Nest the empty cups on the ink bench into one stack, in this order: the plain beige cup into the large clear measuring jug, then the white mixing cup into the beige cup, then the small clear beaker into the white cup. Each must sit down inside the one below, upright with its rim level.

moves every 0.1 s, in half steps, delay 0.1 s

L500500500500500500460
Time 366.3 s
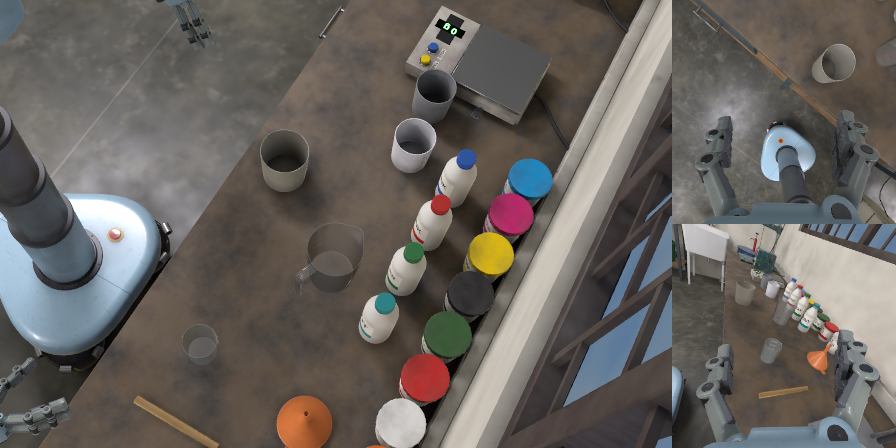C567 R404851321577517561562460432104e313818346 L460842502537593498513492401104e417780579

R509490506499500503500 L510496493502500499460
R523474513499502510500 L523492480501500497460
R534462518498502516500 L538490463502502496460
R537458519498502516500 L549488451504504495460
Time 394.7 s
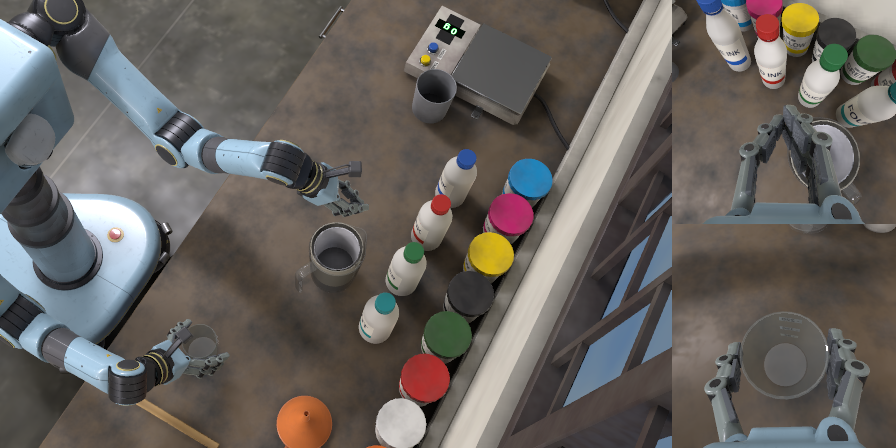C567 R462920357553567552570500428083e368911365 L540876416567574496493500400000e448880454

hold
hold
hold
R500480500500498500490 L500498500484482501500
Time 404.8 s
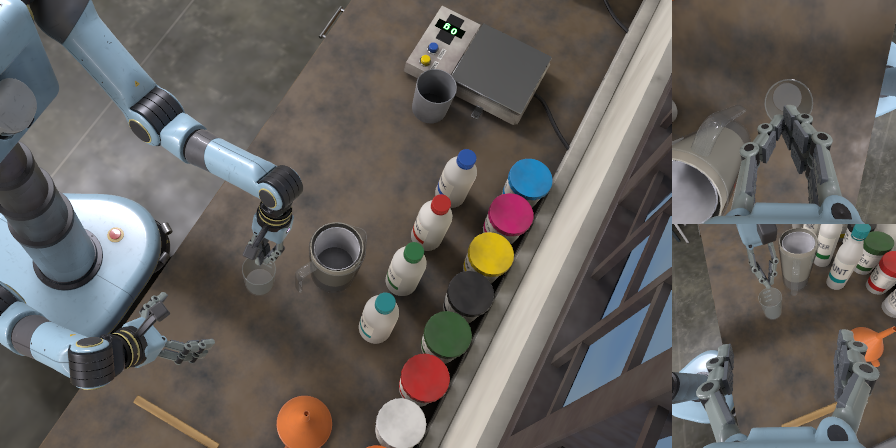C567 R458866352555567550567500426104e370872358 L492897396487596476413500549000e438859456

L500498500500500500500
L500498500
L498508497
L495520489
L492532484
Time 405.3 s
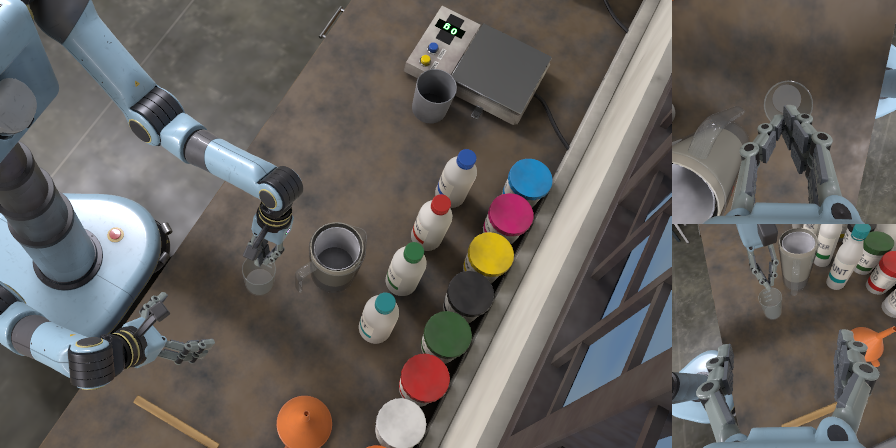C567 R458866352555567550567500426104e370872358 L492898395486596475413500549000e438859456

L492538481
L493538486
L494532492
L497526495
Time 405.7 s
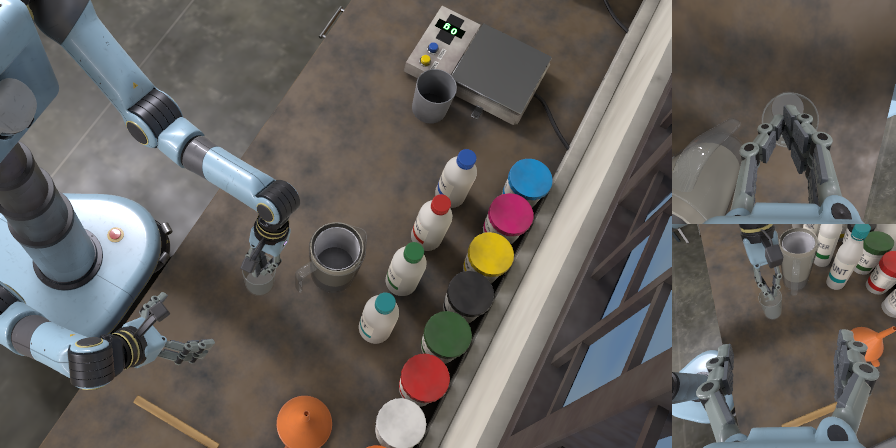C567 R458866352555567550567500426104e370872358 L491906392486596475413500549000e436859455

L496524498
L497522499
L498520501500500500518
L500512500
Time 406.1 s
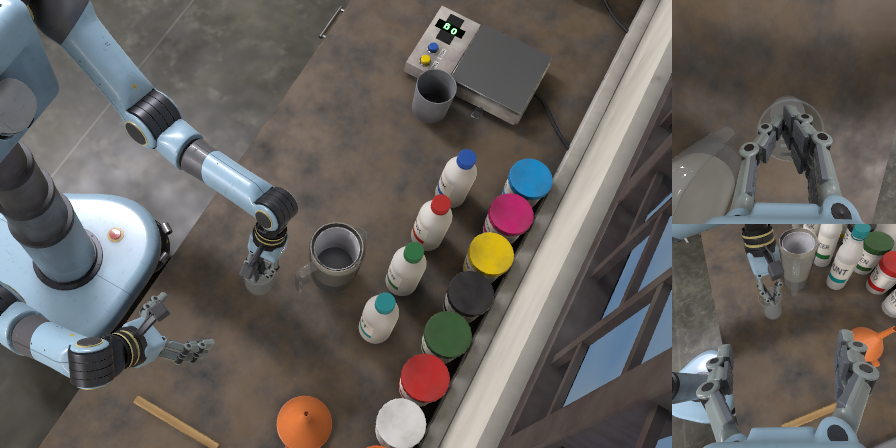C567 R458866352555567550567500426104e370872358 L490912391486596475413500549000e436860455

L500506500
hold
hold
hold
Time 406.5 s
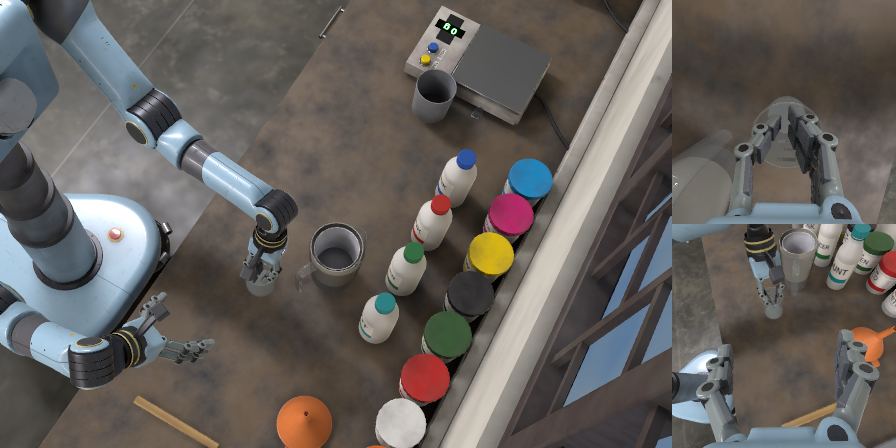C567 R458866352555567550567500426104e370872358 L490913391486596475413500549014e436860455

hold
hold
L498478501
L498454501500498500500
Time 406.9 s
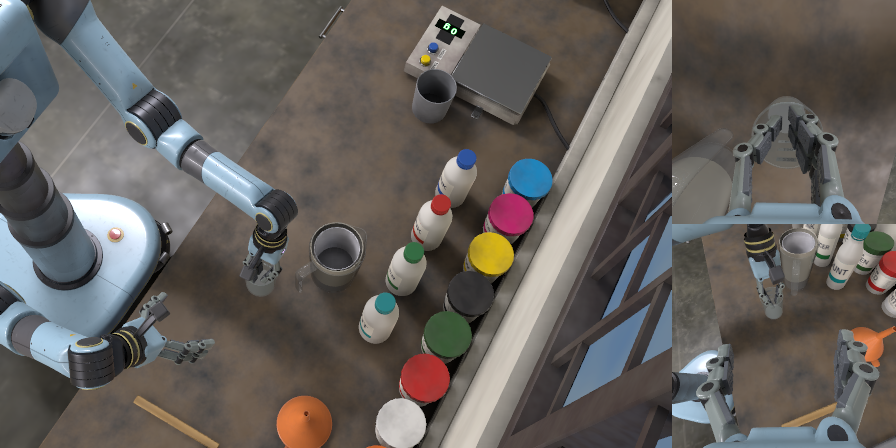C567 R458866352555567550567500426104e370872358 L490913391486596475413500549014e436860455

L500422500498490501500
L500404500498482501500
L502400499497472502500
L502410499497466502500
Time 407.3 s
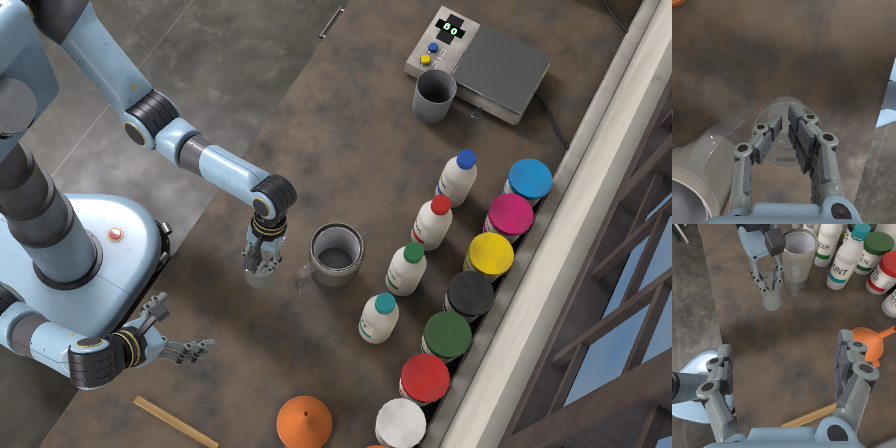C567 R458866352555567550567500426104e370872358 L490897391489596473409501541014e436859454

L507422500497462502500
L510428501496462501500
L513434501496462501500
L516438502496462501500
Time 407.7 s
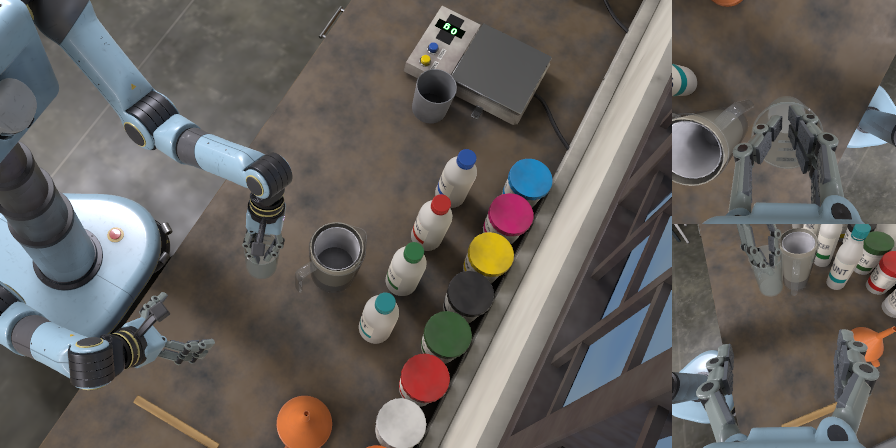C567 R458866352555567550567500426104e370872358 L492880391496595468401500515014e436858453

L522444504496462501500
L531450506496462501500
L542462508496462501500
L551476512497462499500
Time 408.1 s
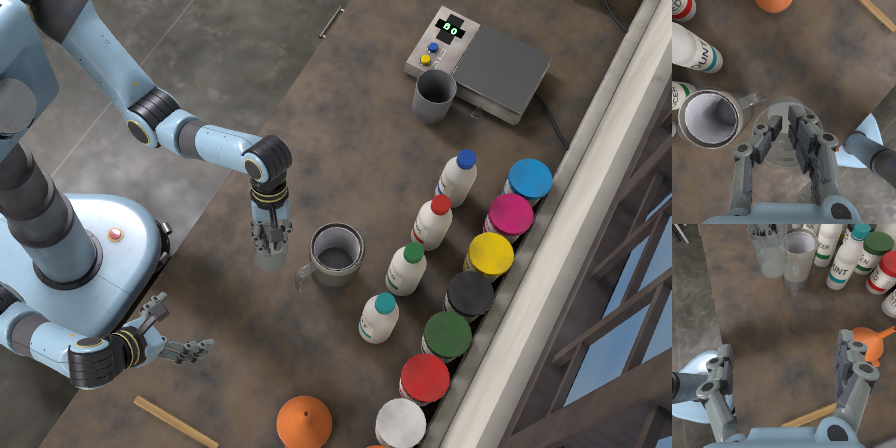C567 R458866352555567550567500426104e370872358 L497869392505594465401500486014e438855453

L560488515496462498500
L563496515496462498500
L566498516496462498500
L569500517495462496500
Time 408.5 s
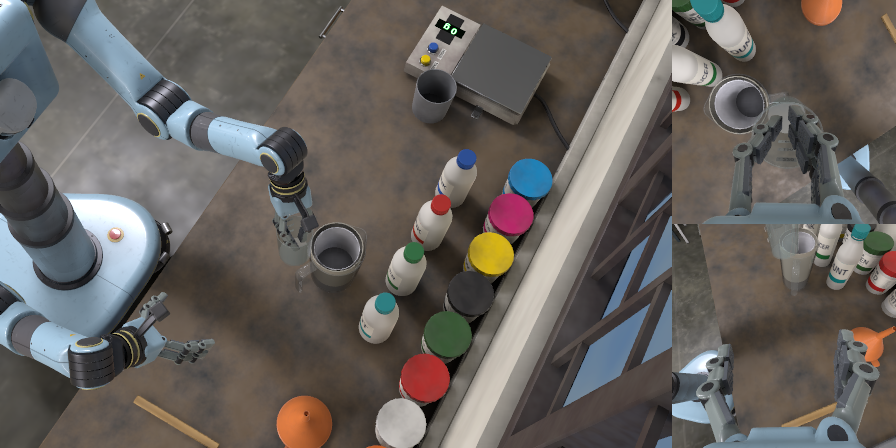C567 R458866352555567550567500426104e370872358 L510867395515593466409499459014e443850455

L576498517497462495500
L577498518498466497500
L566496516498474497500
L547498512498484497500
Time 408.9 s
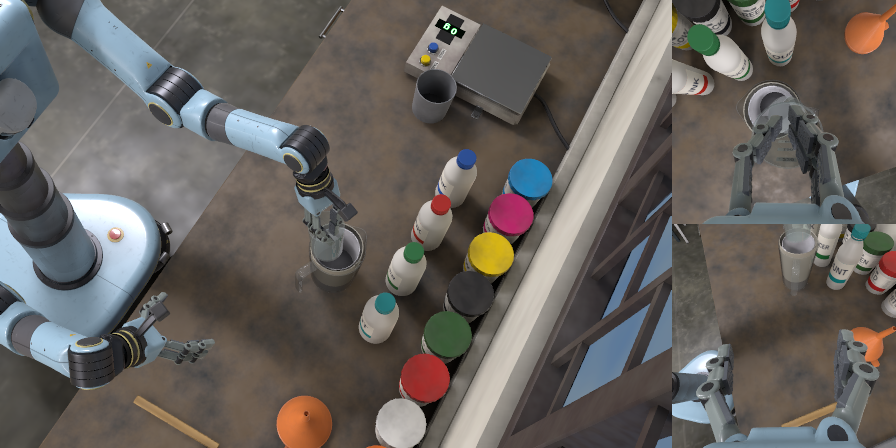C567 R458866352555567550567500426104e370872358 L526867398524592469422500437014e449843457

L523498506499492498500
hold
hold
hold
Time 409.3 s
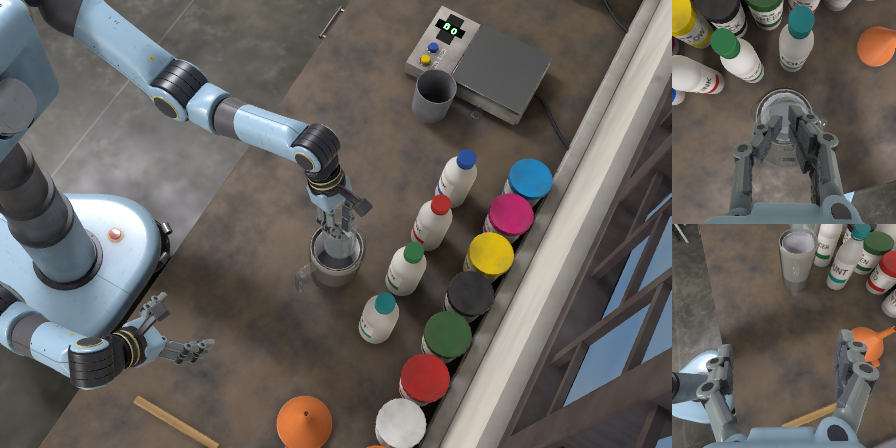C567 R458866352555567550567500426104e370872358 L531867399527592470426500433014e452838458

L499516503
L498532504
L498544504
L498548501
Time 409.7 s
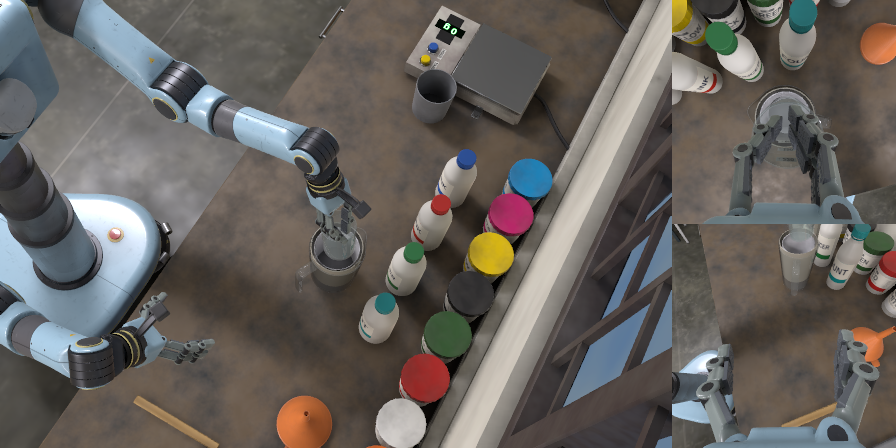C567 R458866352555567550567500426104e370872358 L530872399527592470426500433014e451840459

L498558501
L498568501
L498574501
L498574501
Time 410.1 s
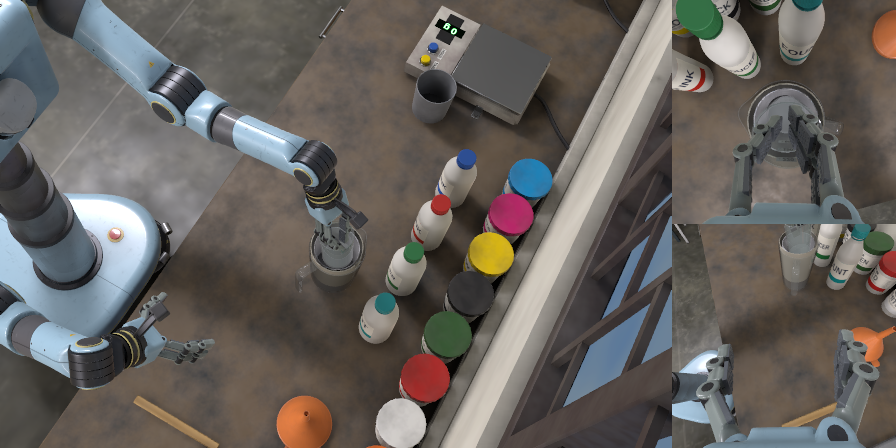C567 R458866352555567550567500426104e370872358 L530885399527592470426500433014e450845460

L500562500
L500546500499500498500
L498530501
L498524501
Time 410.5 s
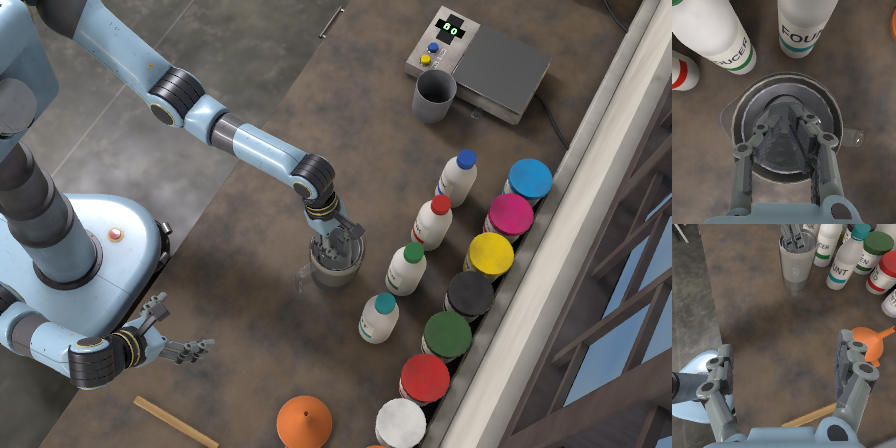C567 R458866352555567550567500426104e370872358 L531897399527591470426500433014e449848461

hold
hold
L498500501
L498500501500500500491
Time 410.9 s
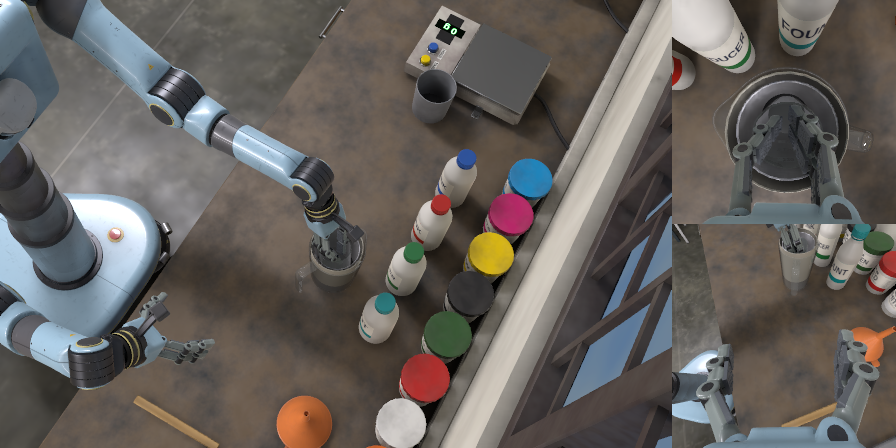C567 R458866352555567550567500426104e370872358 L531900399527591470426500433014e448849461

L498500501500500500491
L500500500500500500492
L500500500500500500492
hold
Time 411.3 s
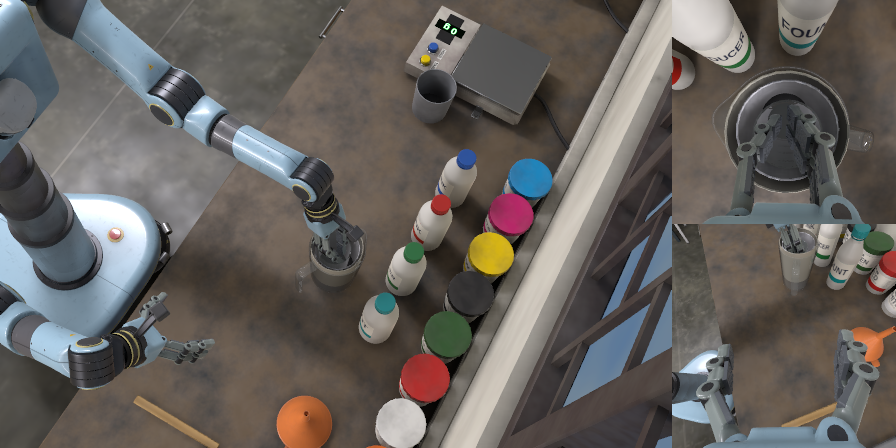C567 R458866352555567550567500426104e370872358 L531900399527591470426500433007e448849461

hold
hold
hold
L503484498
L506468494
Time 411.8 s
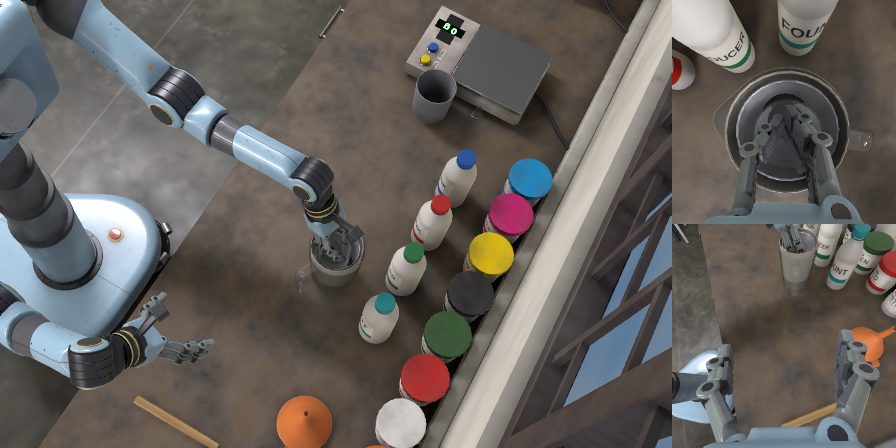C567 R458866352555567550567500426104e370872358 L530900400527591470426500433000e448849461

L509450492
L507442493
L504428495
L500420500500500500540
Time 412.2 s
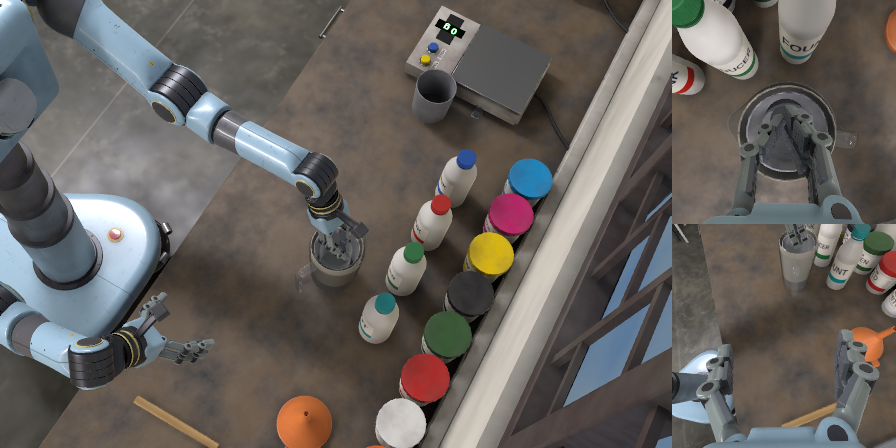C567 R458866352555567550567500426104e370872358 L532891398527591470426500433000e450843459

L490416507500500500540
L478420517500500500540
L463424527500500500540
L451430535500500500540
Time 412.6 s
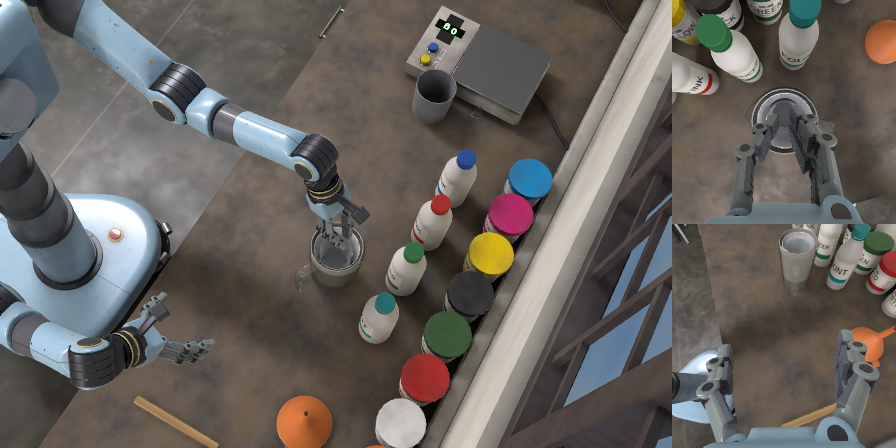C567 R458866352555567550567500426104e370872358 L530874399528591470426500433019e450843459

L445438539501500502540
L446448538501500502540
L460462529501500502540
L472476519501500502529
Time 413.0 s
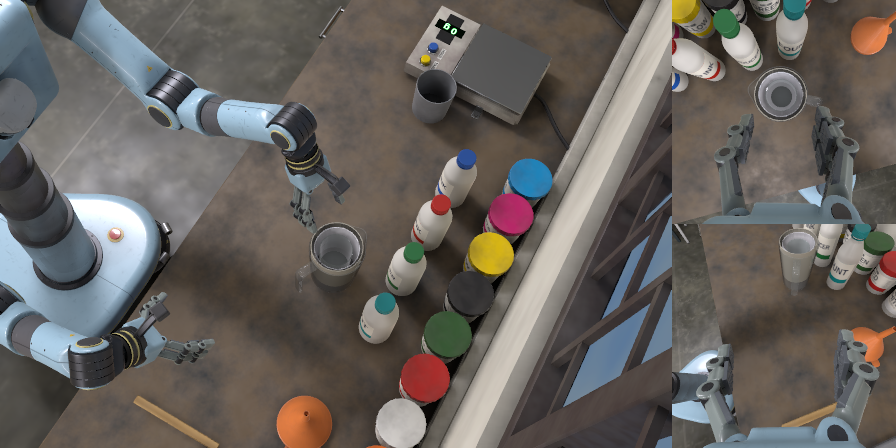C567 R458866352555567550567500426104e370872358 L520860407528591469426500433075e447851461

L487488509
L495496503
hold
hold
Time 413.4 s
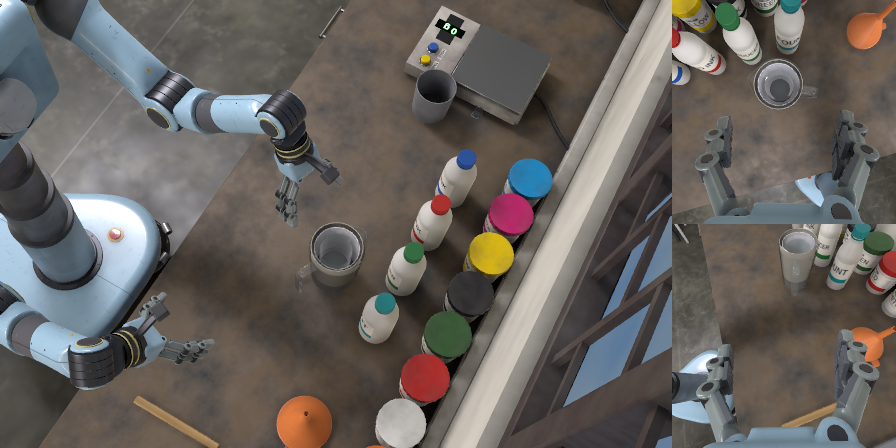C567 R458866352555567550567500426104e370872358 L516857409528591469426500433104e446852461

hold
hold
hold
hold
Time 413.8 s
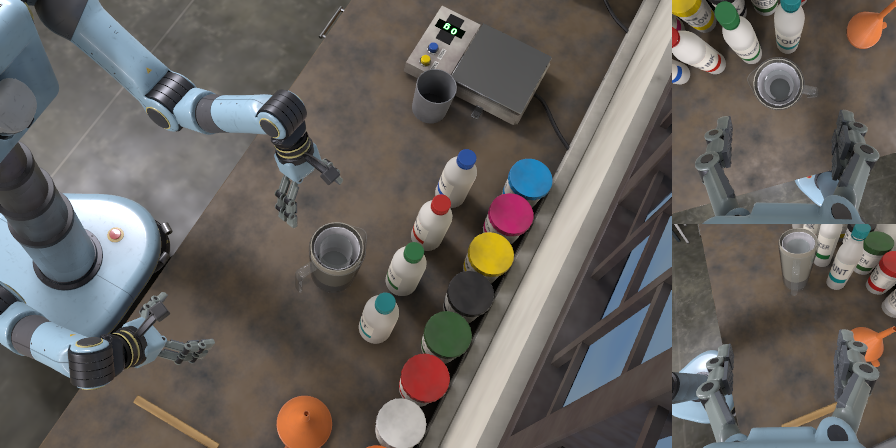C567 R458866352555567550567500426104e370872358 L516857409527591470426500433104e446852461

hold
hold
hold
hold
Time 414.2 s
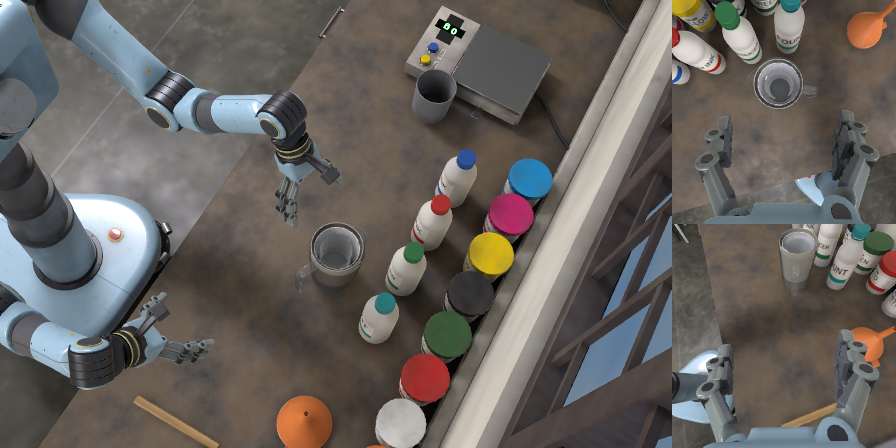C567 R458866352555567550567500426104e370872358 L516857409527591470426500433104e446852461

done
